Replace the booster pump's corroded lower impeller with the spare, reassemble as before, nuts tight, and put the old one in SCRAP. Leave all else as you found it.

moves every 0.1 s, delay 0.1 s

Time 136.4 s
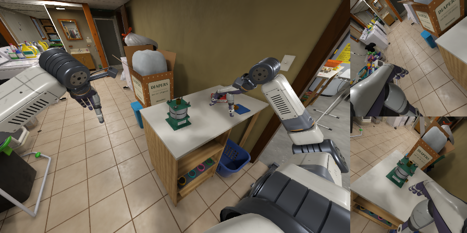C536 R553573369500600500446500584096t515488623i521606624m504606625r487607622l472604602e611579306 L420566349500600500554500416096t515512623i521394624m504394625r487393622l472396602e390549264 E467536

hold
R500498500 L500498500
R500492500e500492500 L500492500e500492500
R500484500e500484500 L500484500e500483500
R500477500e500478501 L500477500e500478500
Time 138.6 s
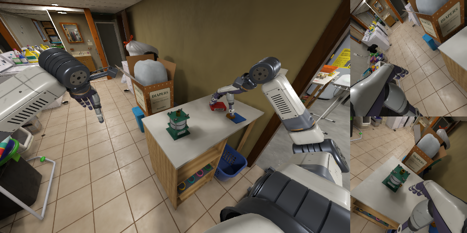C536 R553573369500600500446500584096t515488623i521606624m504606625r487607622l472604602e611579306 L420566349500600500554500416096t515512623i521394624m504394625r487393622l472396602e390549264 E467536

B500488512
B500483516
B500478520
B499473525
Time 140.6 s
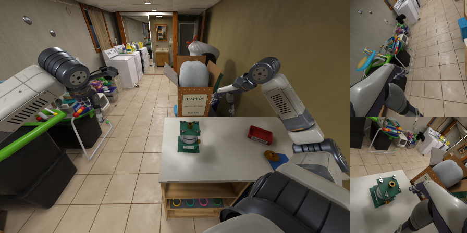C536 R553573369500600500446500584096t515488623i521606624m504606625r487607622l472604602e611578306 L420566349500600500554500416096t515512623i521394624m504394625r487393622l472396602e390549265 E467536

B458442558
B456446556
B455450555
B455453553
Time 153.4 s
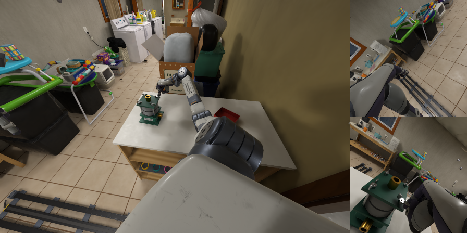C546 R470617422466594499409467524000t521544580i517547624m506543575r490540566l477539560e531605346 L376562307500600500585500447096t515512623i521394624m504394625r487393622l472396602e384545217 E442546

R478500493i499504501
R485500483i499504501
R495500478i499505502
R506500479i499506502
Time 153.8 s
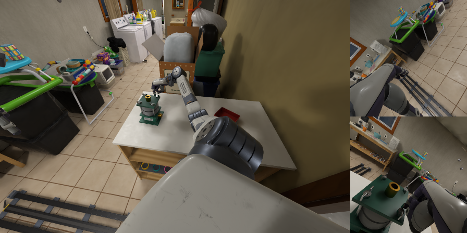C546 R463617420466594499409467524000t521544580i517548624m506543575r490540566l477539560e528606346 L376562307500600500585500447096t515512623i521394624m504394625r487393622l472396602e385545217 E442546

R514500483i499504501
R520500494i500499500
R521500505i500496499
R516500516i501494499
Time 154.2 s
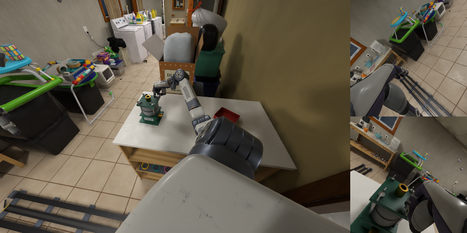C546 R467617414466594499409467524000t521544580i516558627m506543575r490540566l477539560e533610341 L376562307500600500585500447096t515512623i521394624m504394625r487393622l472396602e385545217 E442546

R509500524i501494498
R501500530i500493498
R494500532i499492497
R485502521i500498499
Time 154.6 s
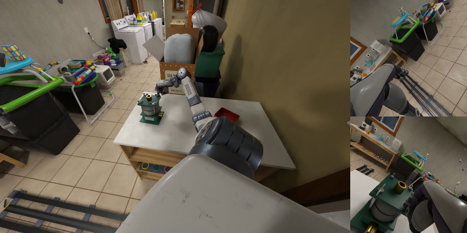C545 R470617421466594498408467523000t521544580i518545624m506543575r490540566l477539560e533606348 L376562307500600501585500447096t515512623i521394624m504394625r487393622l472396602e385545220 E442546

R478502501i499500500
R482497483i500501500
R491496475
R503499477i499503501
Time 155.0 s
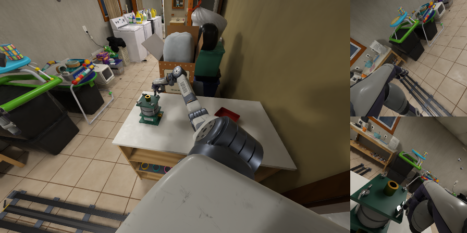C546 R463617421466594499409467524000t521544580i518545624m506543575r490540566l477539560e528605346 L376562307500600500585500447096t515512623i521394624m504394625r487393622l472396602e385545217 E442546

R513501485i500501501
R519502494i500501500
R520500502i500501500
R516499509i500502501
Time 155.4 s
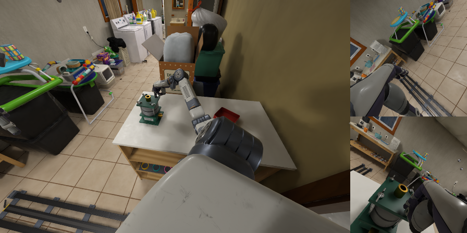C546 R467617414466594499409467524000t521544580i518546624m506543575r490540566l477539560e533610341 L376562307500600500585500447096t515512623i521394624m504394625r487393622l472396602e384545217 E442546

R510499514i500502501
R503500515
R499501513i499501500
R498501507
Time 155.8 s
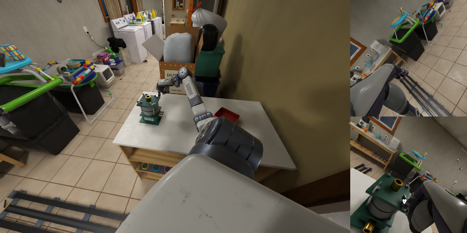C546 R472617419466594499409467524000t521544580i518547624m506543575r490540566l477539560e534607345 L376562307500600500585500447096t515512623i521394624m504394625r487393622l472396602e385545218 E442546

hold
hold
Ri500499500
R500499500i500500501
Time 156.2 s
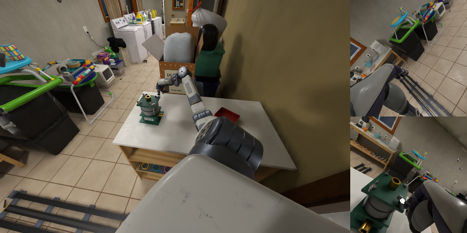C546 R471617421466594499409467524000t521544580i517548624m506543575r490540566l477539560e533605346 L376562307500600500585500447096t515512623i521394624m504394625r487393622l472396602e385545218 E442546

R501496496
R501491491
R497486493
R490485498
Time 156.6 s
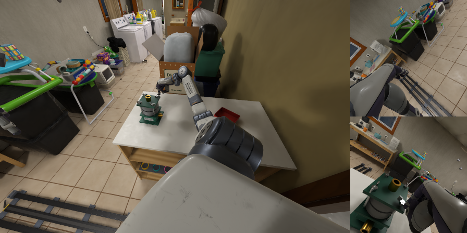C546 R471615419466594499409467524000t521544580i517547624m506543575r490540566l477539560e534606345 L376562307500600500585500447096t515512623i521394624m504394625r487393622l472396602e385545217 E442546

R478490502
R466497503
R458500504
R458501504
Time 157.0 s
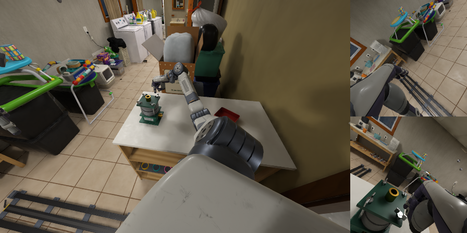C546 R463611419466594499409467524000t521544580i517547624m506543575r490540566l477539560e529604347 L376562307500600500585500447096t515512623i521394624m504394625r487393622l472396602e384545217 E442546

R468505502
R480510501
R491516501
R498518502
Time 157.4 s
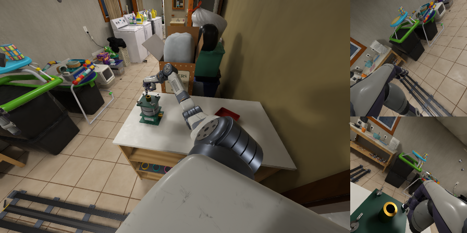C546 R449613420466594499409467524000t521544580i517547624m506543575r490540566l477539560e521602349 L376562307500600500585500447096t515512623i521394624m504394625r487393622l472396602e385545218 E442546

R504513509
R507504517
R501500521
R492500521
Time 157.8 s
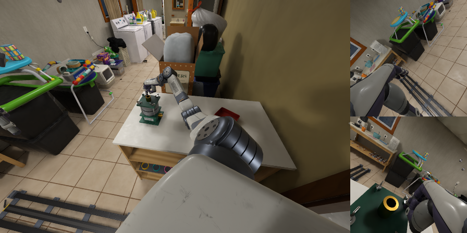C546 R449618424466594499409467524000t521544580i518546624m506543575r490540566l477539560e519601350 L376562307500600500585500447096t515512623i521394624m504394625r487393622l472396602e385545218 E442546

R482500513i499503501
R478500502
R480500489
R487499480i499504501
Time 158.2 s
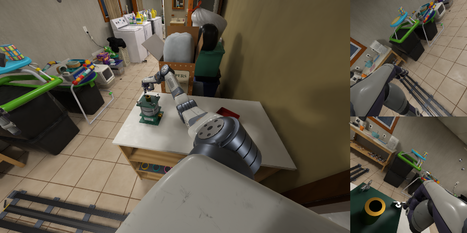C546 R444618429466594499409467524000t521544580i518546624m506543575r490540566l477539560e512595353 L376562307500600500585500447096t515512623i521394624m504394625r487393622l472396602e384545217 E442546

R497499477i499504501
R507500478e512521487
R516500486i499504501
R521500496
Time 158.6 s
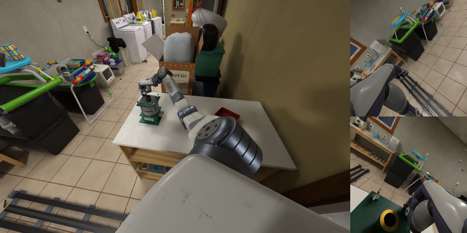C546 R442618421466594499409467524000t521544580i517548625m506543575r490540566l477539560e515603348 L376562307500600500585500447096t515512623i521394624m504394625r487393622l472396602e385545217 E442546

R521500508
R516500517
R507500524
R496500526i500499500
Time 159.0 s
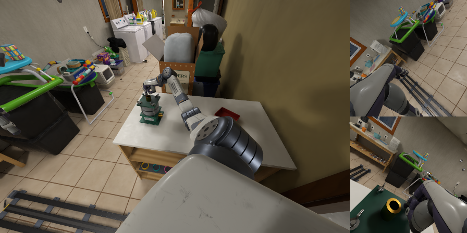C546 R449618422466594499409467524000t521544580i517550625m506543575r490540566l477539560e519603349 L376562307500600500585500447096t515512623i521394624m504394625r487393622l472396602e385545218 E442546

R486500518i500502501
R479499506
R478499493
R482499484i499503501
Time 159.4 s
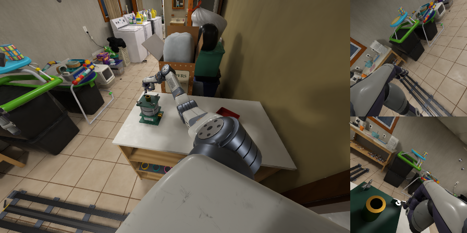C546 R445618429466594499409467524000t521544580i518546624m506543575r490540566l477539560e513595353 L376562307500600500585500447096t515512623i521394624m504394625r487393622l472396602e384545217 E442546

R493500479
R503501477i499503501
R513500483
R519500491
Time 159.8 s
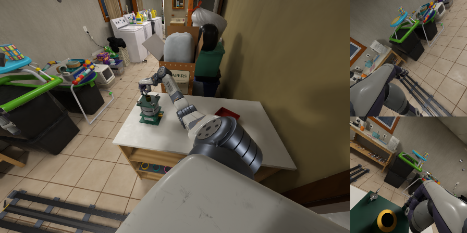C546 R441617421466594499409467524000t521544580i517551625m506543575r490540566l477539560e515602349 L376562307500600500585500447096t515512623i521394624m504394625r487393622l472396602e385545217 E442546

R521499503
R519499513
R511500522
R503500529i500496499
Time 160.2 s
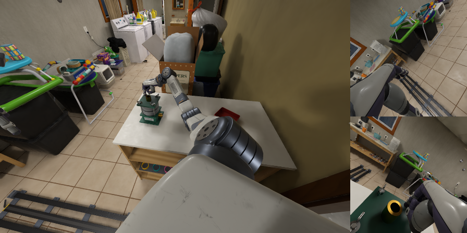C546 R448617421466594498409467523000t521544580i517552626m506543575r490540566l477539560e519603349 L376562307500600500585500447096t515512623i521394624m504394625r487393622l472396602e385545218 E442546

R491501523i500498499
R482501513
R477500498
R479499487i500501501
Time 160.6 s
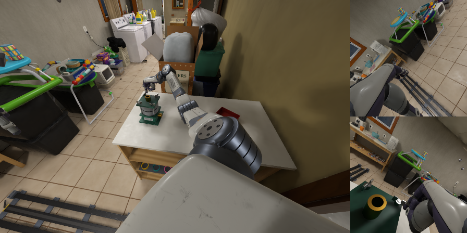C546 R446617429466594499409467524000t521544580i518544623m506543575r490540566l477539560e513595352 L376562307500600500585500447096t515512623i521394624m504394625r487393622l472396602e384545217 E442546

R488499480
R498499477
R509500479i499503501
R517500486i499503501
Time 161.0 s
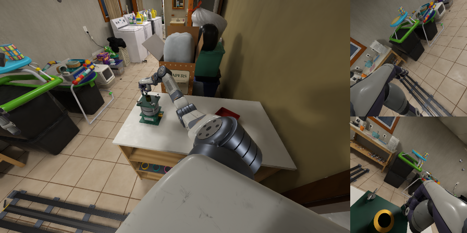C546 R441617422466594499409467524000t521544580i518546624m506543575r490540566l477539560e514601349 L376562307500600500585500447096t515512623i521394624m504394625r487393622l472396602e385545217 E442546

R521499498
R520499509
R514500518
R507500526i500496499
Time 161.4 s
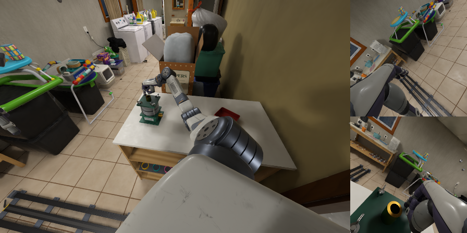C546 R448617420466594498409467523000t521544580i517553626m506543575r490540566l477539560e520603349 L376562307500600500585500447096t515512623i521394624m504394625r487393622l472396602e385545218 E442546

R495501524i500497499
R484501516i500498499
R478499503i500499500
R479498491
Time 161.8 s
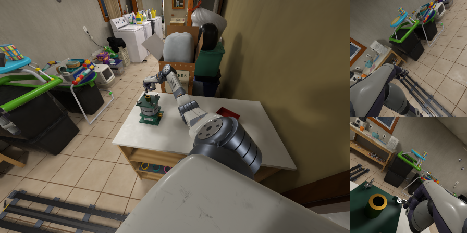C546 R446617429466594498409467524000t521544580i517547624m506543575r490540566l477539560e514596352 L376562307500600500585500447096t515512623i521394624m504394625r487393622l472396602e384545217 E442546

R486499483
R495500479
R506501480
R515500485
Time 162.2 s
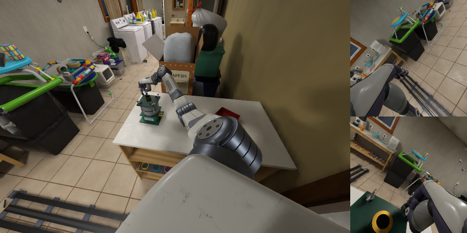C546 R441617423466594499409467524000t521544580i517548625m506543575r490540566l477539560e514600350 L376562307500600500585500447096t515512623i521394624m504394625r487393622l472396602e385545218 E442546

R520499494
R520499504
R515500512
R508501517
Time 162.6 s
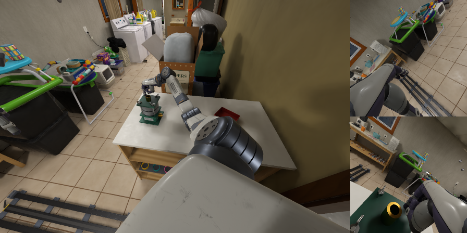C546 R448617420466594499409467524000t521544580i517548625m506543575r490540566l477539560e520603348 L376562307500600500585500447096t515512623i521394624m504394625r487393622l472396602e384545218 E442546

R501500516
R497500511
R497500505
hold
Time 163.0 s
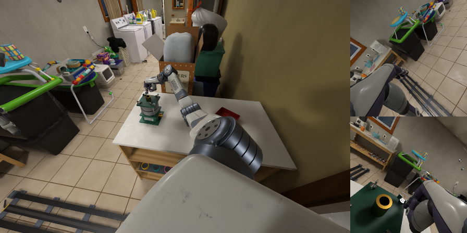C546 R449617426466594499409467524000t521544580i517548624m506543575r490540566l477539560e518599351 L376562307500600500585500447096t515512623i521394624m504394625r487393622l472396602e385545217 E442546

hold
hold
R502496496
R503491491
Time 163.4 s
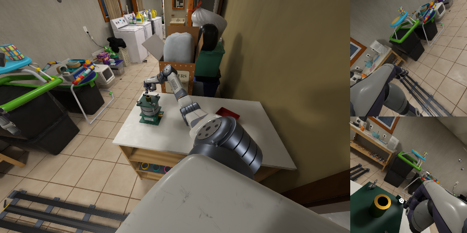C546 R449617426466594499409467524000t521544580i517548624m506543575r490540566l477539560e518598351 L376562307500600500585500447096t515512623i521394624m504394625r487393622l472396602e384545217 E442546

R501486490
R496484490
R488489483
R482497474
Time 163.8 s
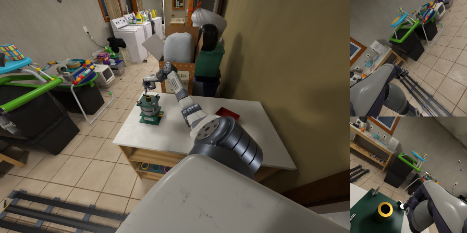C546 R448611422466594499409467524000t521544580i517548624m506543575r490540566l477539560e519600351 L376562307500600500585500447096t515512623i521394624m504394625r487393622l472396602e384545217 E442546

R478501469
R478501469
R483505476
R490511485e496512489
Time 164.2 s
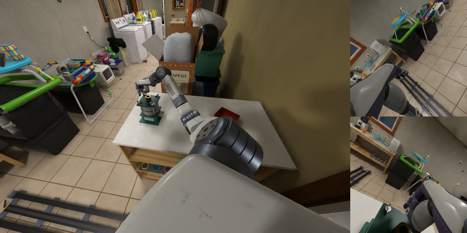C546 R440611410466594499409467524000t521544580i517548624m506543575r490540566l477539560e519606346 L376562307500600500585500447096t515512623i521394624m504394625r487393622l472396602e385545217 E442546

R496517493
R498519497
R494512493
R490504485
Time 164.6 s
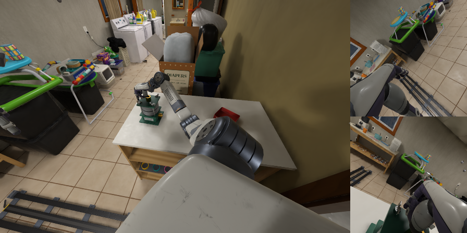C546 R437618406466594499409467524000t521544580i517548624m506543575r490540566l477539560e518611342 L376562307500600500585500447096t515512623i521394624m504394625r487393622l472396602e385545217 E442546

R495499480
R504499478
R514500484
R520500493
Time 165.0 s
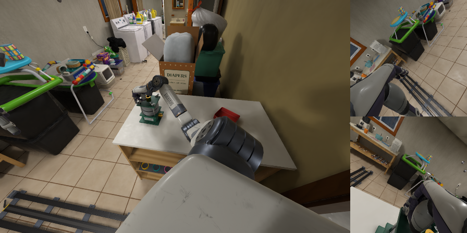C546 R437618398466594499409467524000t521544580i517550625m506543575r490540566l477539560e520614338 L376562307500600500585500447096t515512623i521394624m504394625r487393622l472396602e385545217 E442546

R521499505
R518499515i501497499
R509500523
R499500528i500497499
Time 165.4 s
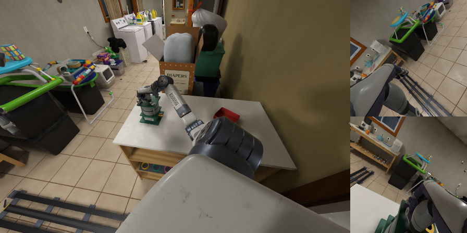C546 R444617401466594499409467524000t521544580i518549625m506543575r490540566l477539560e525615338 L376562307500600500585500447096t515512623i521394624m504394625r487393622l472396602e385545218 E442546

R488501522i500497499
R480500510
R478500496
R481500486i499504502
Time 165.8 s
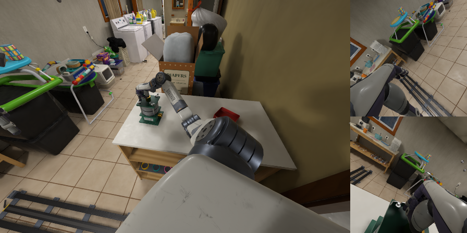C546 R439618407466594499409467524000t521544580i518542622m506543575r490540566l477539560e520610342 L376562307500600500585500447096t515512623i521394624m504394625r487393622l472396602e384545217 E442546

R491500479i499505502
R501500477i499506502
R512500481i499505501
R519500489e513508491
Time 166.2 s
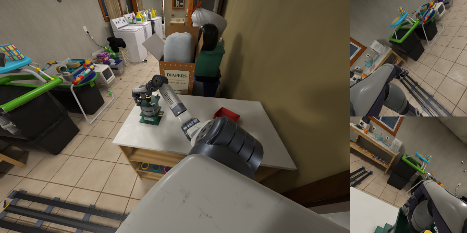C546 R436617399466594499409467524000t521544580i517548625m506543575r490540566l477539560e520614339 L376562307500600500585500447096t515512623i521394624m504394625r487393622l472396602e385545217 E442546

R521499501i499503501
R519500512i499501500
R511500521
R504500529
